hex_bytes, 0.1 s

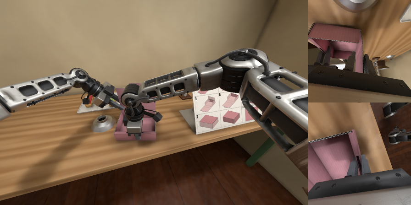R -69 375 300, 0 100 7, 1 7 -100, 11. L -161 304 426, 64 74 18, 0 -23 97, 25. Base. Camera 414, 0 56 83, 100 0 0

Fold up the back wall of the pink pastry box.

8017F080678D7FC80BFFF8147B8816785802868CEB800800800
